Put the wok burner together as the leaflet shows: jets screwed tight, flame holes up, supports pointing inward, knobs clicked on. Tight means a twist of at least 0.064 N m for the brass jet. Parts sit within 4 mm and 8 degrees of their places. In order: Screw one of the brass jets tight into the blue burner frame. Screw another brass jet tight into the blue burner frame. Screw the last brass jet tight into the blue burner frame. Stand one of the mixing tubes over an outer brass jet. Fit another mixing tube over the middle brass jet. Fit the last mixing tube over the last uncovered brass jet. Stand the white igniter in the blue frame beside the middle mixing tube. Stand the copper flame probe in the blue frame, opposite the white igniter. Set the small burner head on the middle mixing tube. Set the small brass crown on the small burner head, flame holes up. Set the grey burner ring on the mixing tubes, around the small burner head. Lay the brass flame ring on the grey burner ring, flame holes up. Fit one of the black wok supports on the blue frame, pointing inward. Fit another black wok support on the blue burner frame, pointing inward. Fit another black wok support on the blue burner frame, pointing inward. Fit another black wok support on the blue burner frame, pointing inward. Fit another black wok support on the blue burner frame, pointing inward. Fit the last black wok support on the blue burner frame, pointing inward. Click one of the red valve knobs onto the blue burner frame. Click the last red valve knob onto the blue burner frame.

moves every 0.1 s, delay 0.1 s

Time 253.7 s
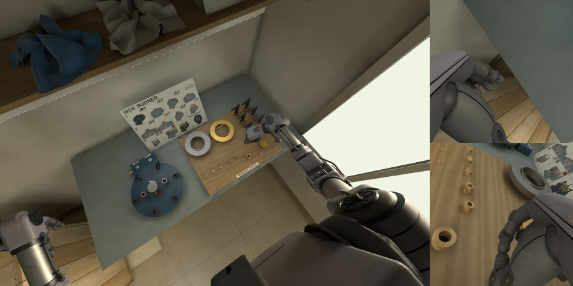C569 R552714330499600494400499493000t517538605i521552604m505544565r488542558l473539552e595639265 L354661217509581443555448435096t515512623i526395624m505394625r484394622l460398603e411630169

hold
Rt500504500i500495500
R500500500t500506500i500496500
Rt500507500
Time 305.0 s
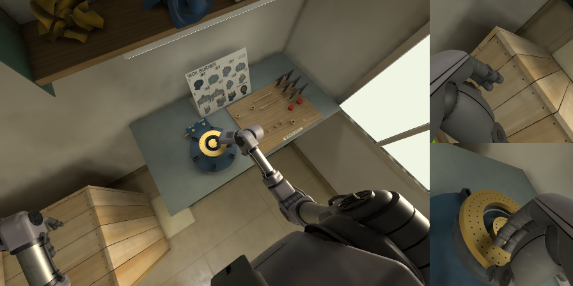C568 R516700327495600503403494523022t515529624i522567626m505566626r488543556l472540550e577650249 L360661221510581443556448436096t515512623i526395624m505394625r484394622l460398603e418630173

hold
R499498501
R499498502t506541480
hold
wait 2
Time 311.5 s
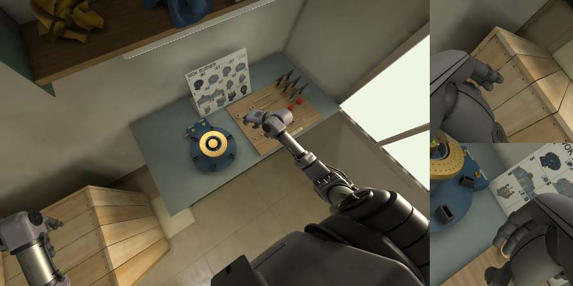C568 R559695360506599513418497557024t516528624i522568625m505567625r489540565l473538559e607637268 L360661221510581443556448436096t515512623i526395624m505394625r484394622l460398603e418630173

R549500538503514496500r500500501l500500501
R549501538503514496500
R549500539503514496500
R548500538503513496500
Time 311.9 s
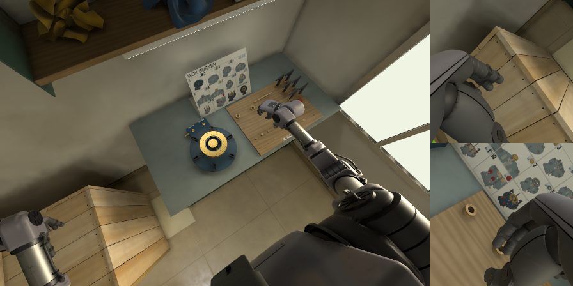C568 R579695377513598515431499573026t515526624i522567625m505567625r489540566l473538560e610631277 L360661221510581443556448436096t515512623i526395624m505394625r484394622l460398603e418630173

R545500535502512496500
R539501531501511496500
R531501525501509496500
R524501519501507497500
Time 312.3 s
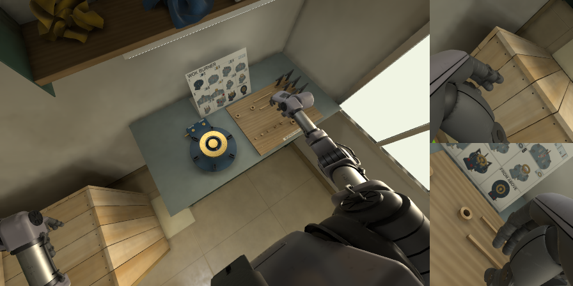C568 R595695389519597514442500582026t515526624i522567625m505567625r489540566l473538560e608628284 L360661221510581443556448436096t515512623i526395624m505394625r484394622l460398603e418630173

R512501509501504498500
R504501503
hold
hold
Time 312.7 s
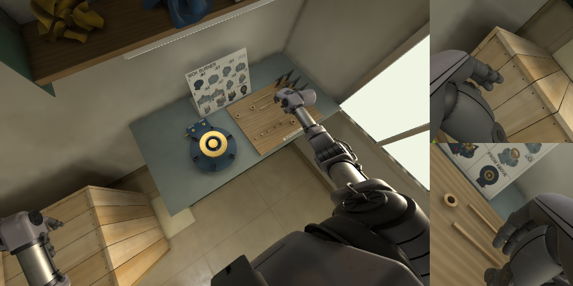C568 R600695393522597514447500585026t515526624i522567625m505567625r489540566l473538560e605627289 L360661221510581443556448436096t515512623i526395624m505394625r484394622l460398603e418630173

B500499500
B502492500
B505479500
R501498502 B508464499
B510452499
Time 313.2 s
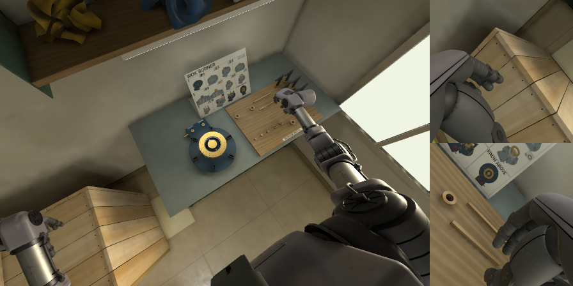C569 R597700391522597513448500585026t515526624i522567625m505567625r489540566l473538560e600632287 L355665222509581443555448435096t515512623i526395624m505394625r484394622l460398603e412634173

B512444499
B513441499
B513442499
B511447499
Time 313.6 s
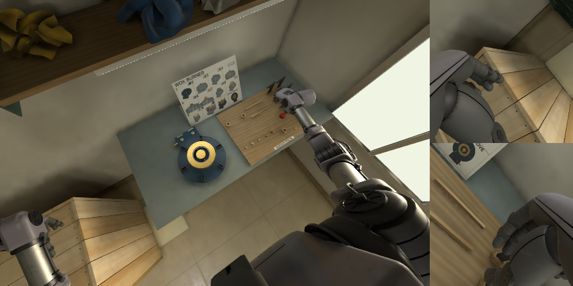C569 R600693387523596514448500585026t515526624i522567625m505567625r489540566l473538560e604625283 L358658218510582443555448435096t515512623i526395624m505394625r484394622l460398603e415627170

B509458500
B506472500
B503486500
hold
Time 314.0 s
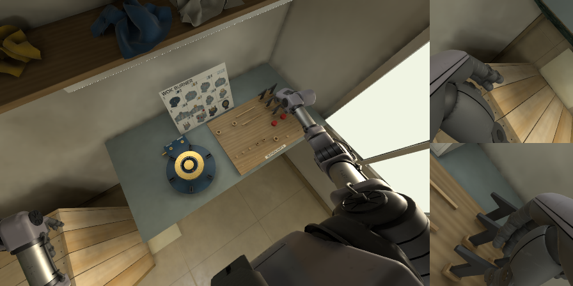C569 R600697397522597513448500585026t515526624i522567625m505567625r489540566l473538560e603629292 L358663228509581443555448435096t515512623i526395624m505394625r484394622l460398603e415631179

hold
hold
hold
hold
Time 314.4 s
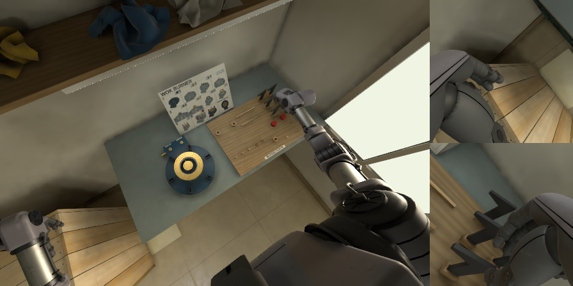C569 R599697396522597513448500585026t515526624i522567625m505567625r489540566l473538560e602629291 L357663227509581443555448435096t515512623i526395624m505394625r484394622l460398603e414631178

R501508501
R502516503
R501521502
R500520501
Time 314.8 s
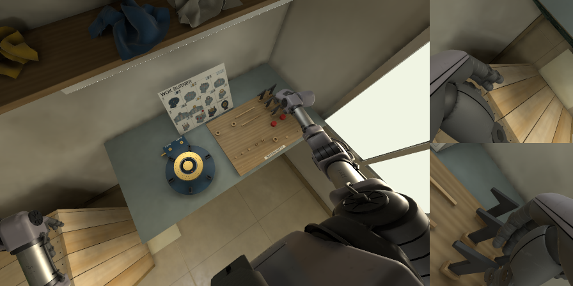C569 R600700396522597513448500585026t515526624i522567625m505567625r489540566l473538560e600629293 L357663227509581443555448435096t515512623i526395624m505394625r484394622l460398603e414631178

R500515500
R500510500
hold
hold
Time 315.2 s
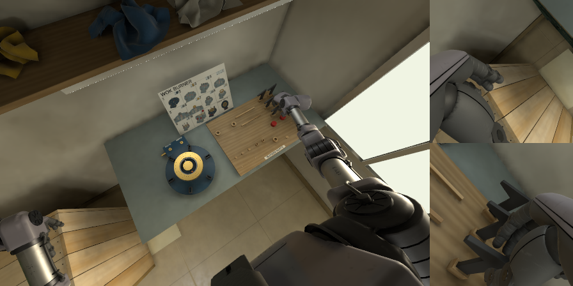C569 R599707396522597513448500585026t515526624i522567625m505567625r489540566l473538560e595630296 L357663227509581443555448435096t515512623i526395624m505394625r484394622l460398603e414631178

hold
Rt500503500i500497500m500497500
Rt500505500i500496500m500495500
Ri500496500
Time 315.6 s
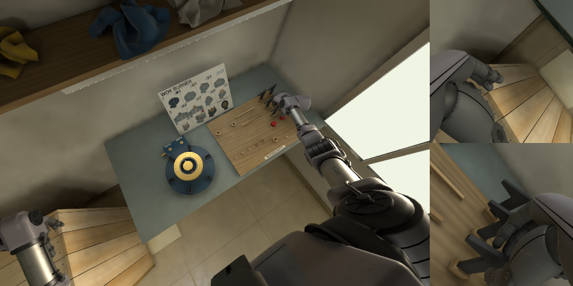C569 R600707396522597513448500585023t515527624i522566625m505566625r489540566l473538560e595630296 L357663227509581443555448435096t515512623i526395624m505394625r484394622l460398603e414631178

Rt500504500i500496500m500495500
Rt500504500i500496500m500495500
Rt500504500i500496500m500495500
Rt500504500i500496500m500495500
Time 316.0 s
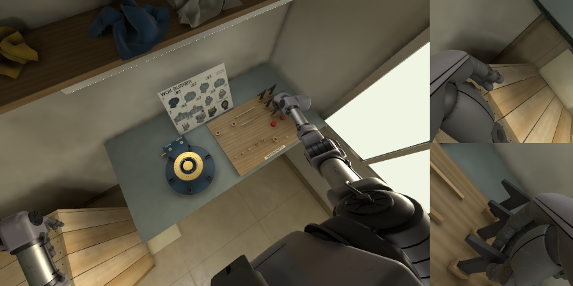C569 R600707396522597513448500585012t515533624i522561625m505559625r489540566l473538560e595630296 L357663227509581443555448435096t515512623i526395624m505394625r484394622l460398603e414631178

Rt500504500i500495500m500495500
Rt499504500i500495500m500495500
Rt500499500i500495500m500500499
Rt500502499i500498500m500498499
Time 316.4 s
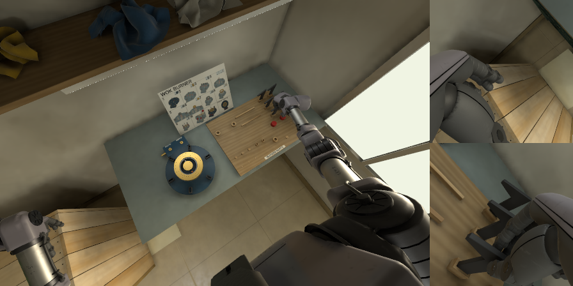C569 R600707396522597514448500585005t515535625i521556626m505555626r489540566l473538560e595630296 L357663227509581443555448435096t515512623i526395624m505394625r484394622l460398603e414631178

Rt501514496i500495498m500494497r500500499l500500499
Rt503525490i499490495m500488494r500500497l500500497
Rt504532485i499486493m500485492
Ri499485493r500500497l500500497
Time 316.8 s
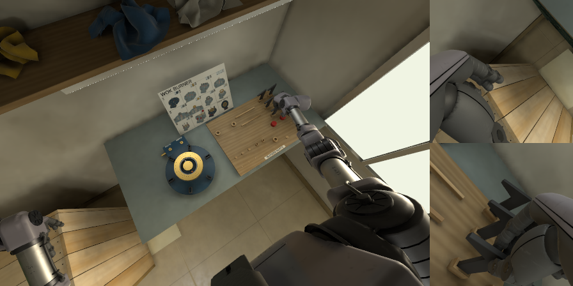C569 R600707396522597513448500585003t515537624i521555625m505554625r489540564l473538558e595630296 L357663227509581443555448435096t515512623i526395624m505394625r484394622l460398603e414631178

Rt504529486r500500497l500500498
Rm500484492l500500498
Rr500500497l500500498
hold
R500496500r500501497l500501498
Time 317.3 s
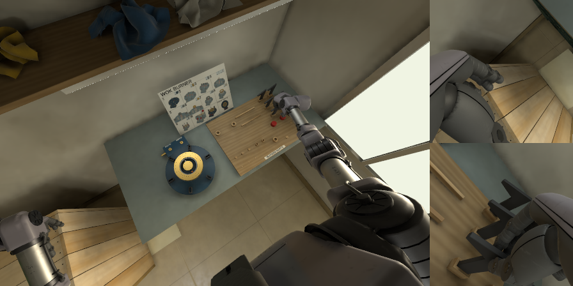C569 R600707396522597514448500585002t515538624i521555625m505554625r489540561l473538554e595630296 L357663227509581443555448435096t515512623i526395624m505394625r484394622l460398603e414631178

R500490500
R500480498500497500500
R498471491500491500500m500484491r500501498l500501498
R495470479500481500500
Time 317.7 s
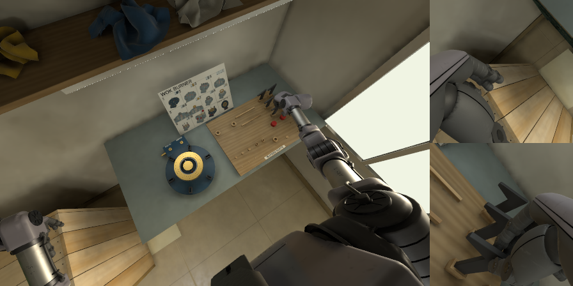C569 R599703396522596514446500584002t515538624i521555625m505554625r488541558l473539553e598630294 L357663227509581443555448435096t515512623i526395624m505394625r484394622l460398603e414631178

R491477465499470500500
R488485457499463501500
R487487453499460501500
R487488454499460501500
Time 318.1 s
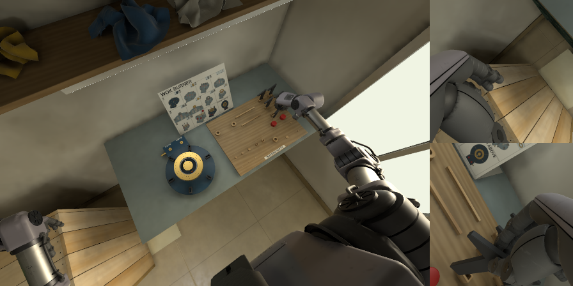C569 R596693384516596522419501558002t515538624i521555625m505554625r488542556l472539551e618622284 L357663227510581443555448435096t515512623i526395624m505394625r484394622l460398603e414631178

R488487455499460501500
R488487455499459501500
R488487456499460501500
R487487456499459501500
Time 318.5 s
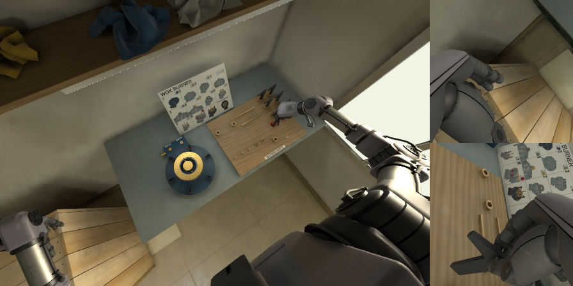C569 R590688365503596527400502505002t515538624i521555625m505554625r488542556l472539551e631607283 L357663227510581443555448435096t515512623i526395624m505394625r484394622l460398603e414631178

R488487455498459501500
R488487456498460501500
R488487456499460500500
R488487457499459500500
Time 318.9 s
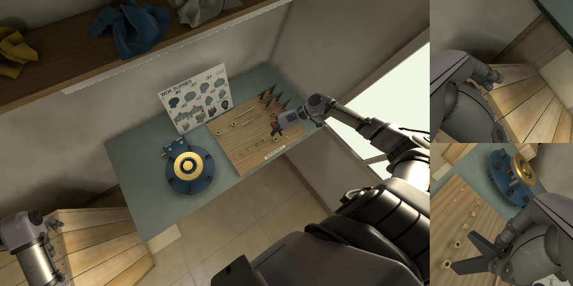C569 R584683346487596523414501449002t515538624i521555625m505554625r488542556l472539551e635597284 L357663227510581443555448435096t515512623i526395624m505394625r484394622l460398603e414631178

R488487457499460500500
R487487459499462501500
R489488462499464500500
R491491469499471500500
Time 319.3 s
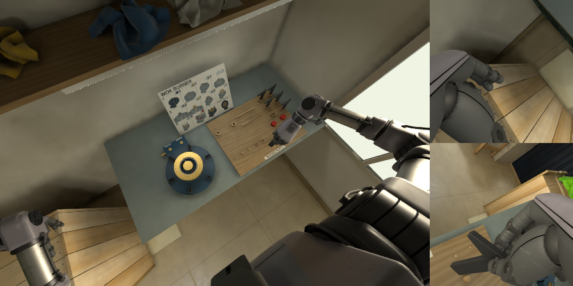C569 R578678328477596513455501411002t516538624i521555625m505554625r488542556l472539551e636594285 L357663227509581443555448435096t515512623i526395624m505394625r484394622l460398603e414631178

R492492475499476500500
R495494484499484500500
R497497493500492500500
hold
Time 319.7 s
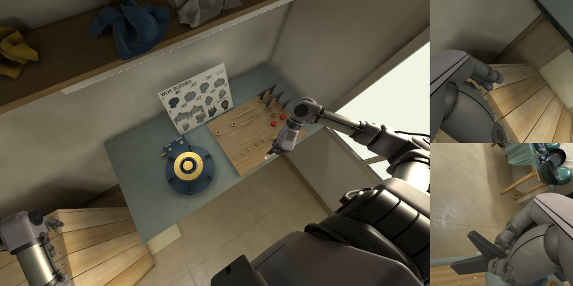C569 R575675317474597503488500401002t516538624i521555625m505554625r488542556l472539551e635599283 L357663227509581443555448435096t515512623i526395624m505394625r484394622l460398603e414631178

hold
hold
B500503504
B501511516
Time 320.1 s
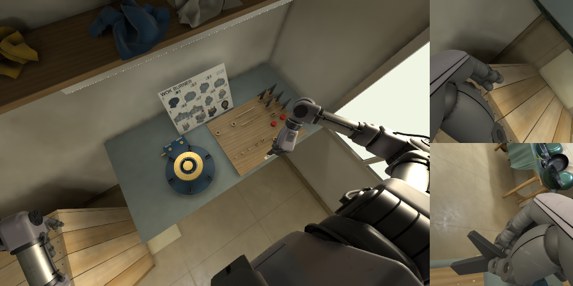C569 R575675316474597503490500400002t516538624i521555625m505554625r488542556l472539551e635600283 L357663227509581443555448435096t515512623i526395624m505394625r484394622l460398603e414631178

Rt503528487m500484490r500501500l500501500 B501521533
R498500499 B502531550
B502539561
B502542567
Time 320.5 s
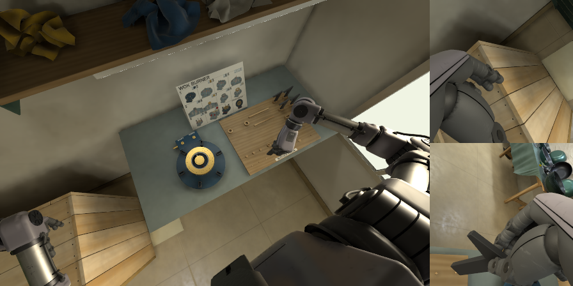C569 R569674310474596502493500400002t516538624i521555625m505554625r488543556l472540551e633599277 L353662214511581443557448437096t515512623i526395624m505394625r484394622l460398603e413631171

B501543568
B501540563
B502533552
B502523538
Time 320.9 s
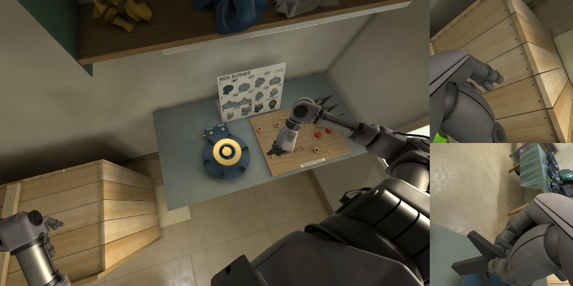C568 R566674313474597502495500400002t516538624i521555625m505553625r488543556l472540551e628598283 L352661214512582443558448437096t515512623i526395624m505394625r484394622l460398603e411630168

B501512520
B501506511
B504510517
B509520534
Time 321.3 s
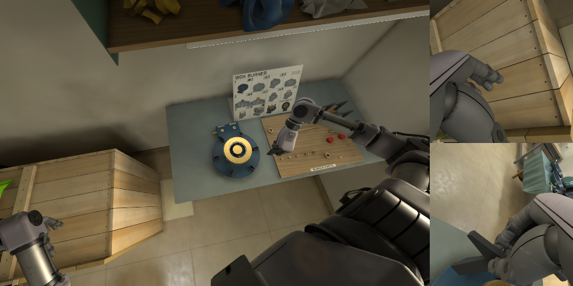C569 R570676306474597503491500400002t516538624i521555625m505553625r488543556l472540551e631600273 L353664214510582443556448436096t515512623i526395624m505394625r484394622l460398603e410632167

B513530551
B516537562
B517540568
B517540568
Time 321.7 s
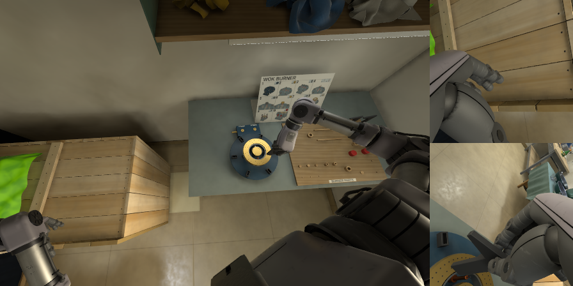C569 R566675309474597502492500400002t516538624i521555625m505553625r488543556l472540551e630599274 L349663215511582443556448436096t515512623i526395624m505394625r484394622l460398603e409631170

B515537562
B513530551
B509521536
B504510518
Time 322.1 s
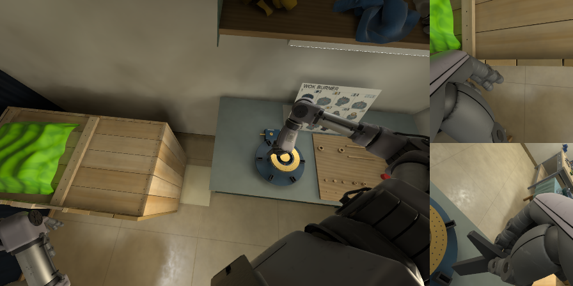C569 R567673308474597503491500400002t516538624i521555625m505553625r488543556l472540551e631598273 L350661216510582443556448435096t515512623i526395624m505394625r484394622l460398603e409630169

hold
hold
hold
hold
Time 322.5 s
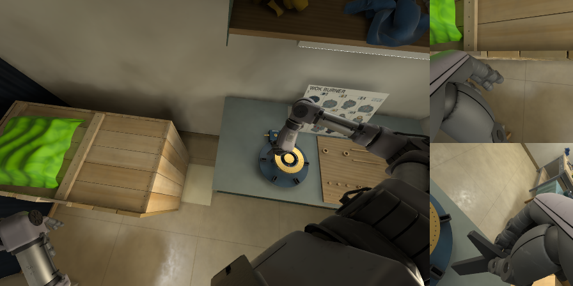C569 R572676309474597502492500400002t516538624i521555625m505553625r488543556l472540551e633600277 L356663216511582443556448436096t515512623i526395624m505394625r484394622l460398603e414632168

hold
R500507500500498500500
R500516499500497500500
R498527498500495500500
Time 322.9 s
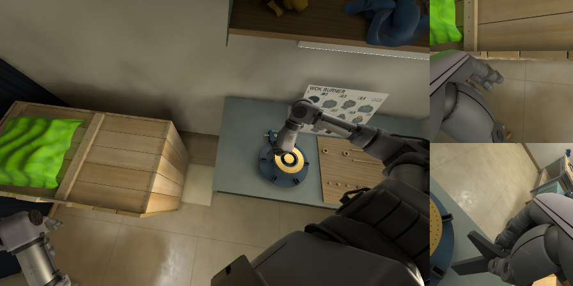C569 R572678309474596502494500400002t516538624i521555625m505553625r488543556l472540551e632602276 L356664216511581443556448436096t515512623i526395624m505394625r484394622l460398603e413632168

R499532499500494500500
R498531498500495500500
R499525499500497500500
R500518500
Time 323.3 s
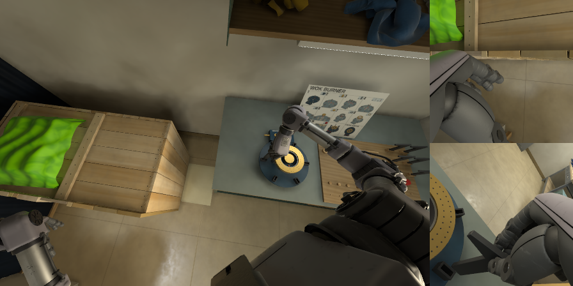C569 R572690308473596500501500400002t516538624i521555625m505553625r488543556l472540551e623621269 L356663216510581443556448436096t515512623i526395624m505394625r484394622l460398603e414632168

R500511500
R500505500
hold
hold
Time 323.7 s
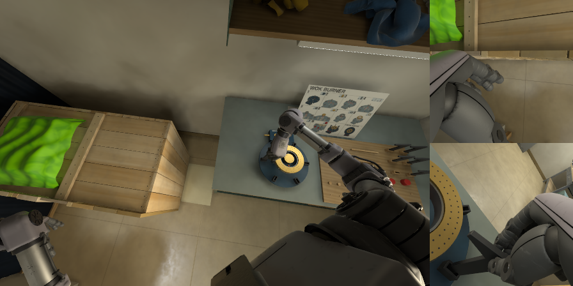C569 R571694308473596500501500400002t516538624i521555625m505553625r488543556l472540551e618627266 L356663216511581443556448436096t515512623i526395624m505394625r484394622l460398603e414632168

hold
hold
R501500500
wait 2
R500499501
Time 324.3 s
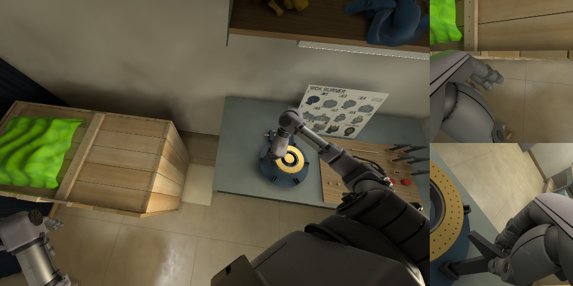C569 R572694308473596500501500400002t516538624i521555625m505553625r488543556l472540551e619627266 L356663216511581443556448436096t515512623i526395624m505394625r484394622l460398603e413632168

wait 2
R501500500500499499500
R500500501
hold
R500500500t502528487
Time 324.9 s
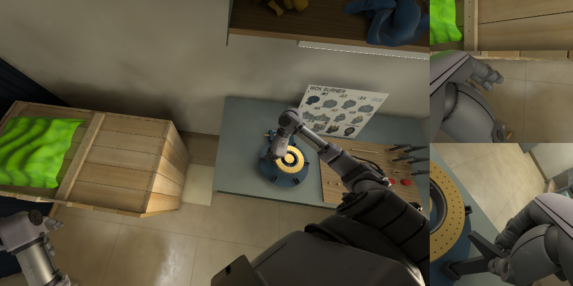C569 R572694309474597500502500400002t516538624i521555625m505553625r488543556l472540551e618628266 L356663216511581443556448436096t515512623i526395624m505394625r484394622l460398603e413632168

R501502500
R500504500
R500504500
R500504500
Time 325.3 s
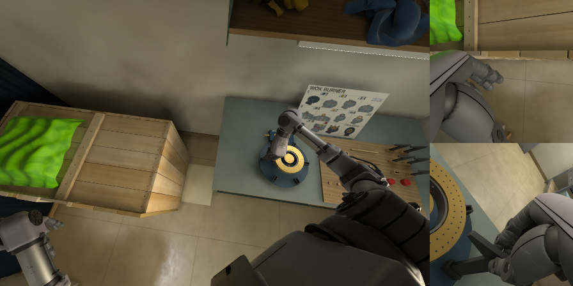C569 R572695309474597499502500400002t515538624i521555625m505553625r488543556l472540551e617628266 L356663216511581443556448436096t515512623i526395624m505394625r484394622l460398603e413632168

R500505500
R500505500
R500505500
R500504500
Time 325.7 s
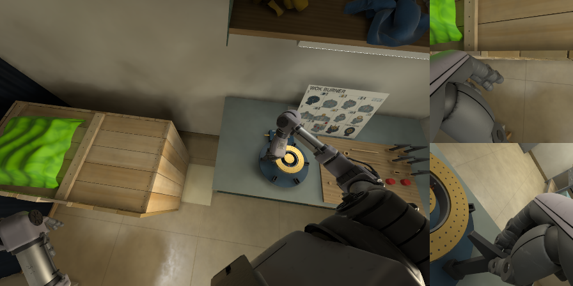C569 R572698309474597499502500400002t515538624i521555625m505553625r488543556l472540551e615630265 L356663216511581443556448436096t515512623i526395624m505394625r484394622l460398603e413632168

R500505500
R500505501
R500504501
R500504500
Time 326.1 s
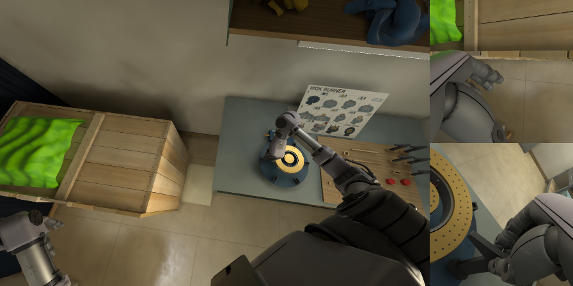C569 R572700309474597499502500400002t515538624i521555625m505553625r488543556l472540551e614632264 L356663216511581443556448436096t515512623i526395624m505394625r484394622l460398603e413632168

R501505500
R500505500
R500504500
R501499500
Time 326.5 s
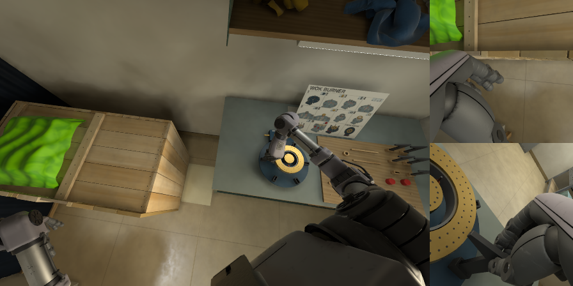C569 R572702309474597499502500400002t515538624i521555625m505553625r488543556l472540551e612633264 L356663216511581443556448436096t515512623i526395624m505394625r484394622l460398603e413632168

hold
hold
hold
hold
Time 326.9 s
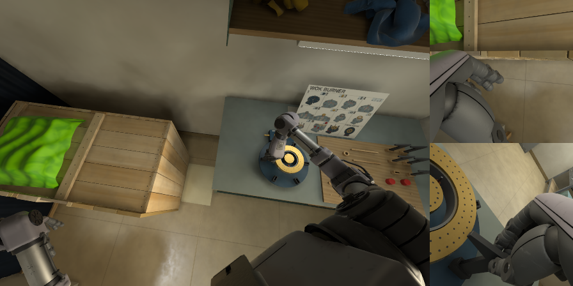C569 R572702309474597499502500400002t515538624i521555625m505553625r488543556l472540551e612633264 L356663216511581443556448436096t515512623i526395624m505394625r484394622l460398603e413632168

hold
R500500500t502521491i499488495m500487493
Rt500507498i500496499m500496498
Rt500499500i500501500m500501500
hold
Ri500501500m500501500
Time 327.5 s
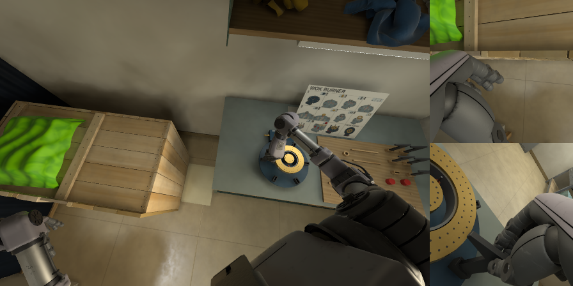C569 R572702309474597500502500400004t515536624i521556625m505554625r488543556l472540551e612633264 L356663216511581443556448436096t515512623i526395624m505394625r484394622l460398603e413632168

Rt500500499i500501500
Rt500498500i500503500m500503500
Rt500494500i501507500m500508500r500499503l500499502
Rt500493500i501508500m500510500r500498506l500499504
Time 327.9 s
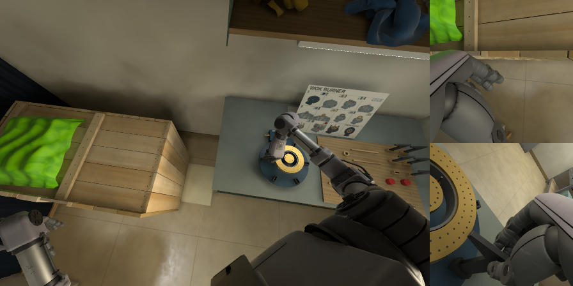C569 R572702309474597500502500400009t515534624i521559625m505557625r488543556l472540551e612633264 L356663216511581443556448436096t515512623i526395624m505394625r484394622l460398603e413632168

Rt500495500i500505500m500507500r500497507l500499504
Rt500498500r500499505l500499505
Rr500500504l500499504
Rl500499504
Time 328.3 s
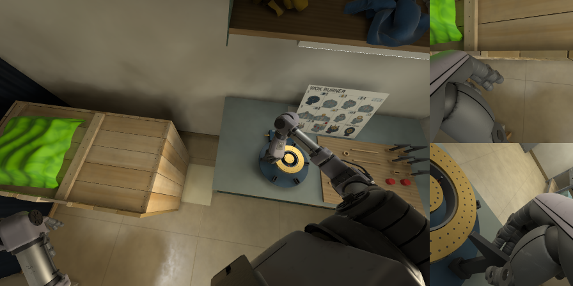C569 R572702309474597500502500400022t515528624i522565625m505566625r489540563l473539557e612633264 L356663216511581443556448436096t515512623i526395624m505394625r484394622l460398603e413632168

Rr500500502
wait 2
R500498500
R500491500
R499483501500501500500t500498500i500503500m500502500
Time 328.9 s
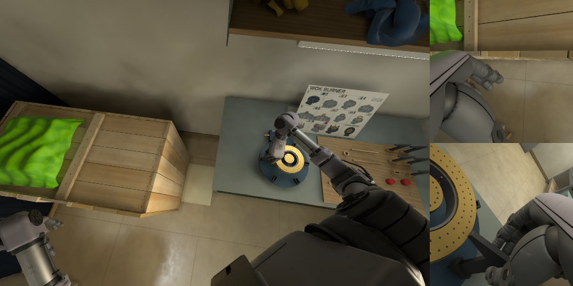C569 R572701309474597499502500400022t515528624i522565625m505566625r489540566l473538559e613633264 L356663216511581443556448436096t515512623i526395624m505394625r484394622l460398603e413632168

R494477508500510501500
R488476516500520502500
R484479523500529503500
R480483525501534503500
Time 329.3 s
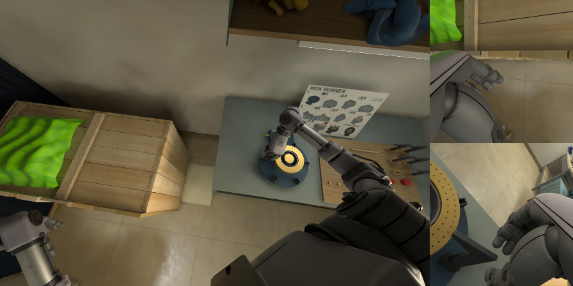C569 R569693312474596504488500401026t515526624i522568625m505567625r489540566l473538559e619625268 L356663216511581443556448436096t515512623i526395624m505394625r484394622l460398603e413632168

R479484527501536503500
R478484528502536504500
R478485528502536504500
R477485528503537503500
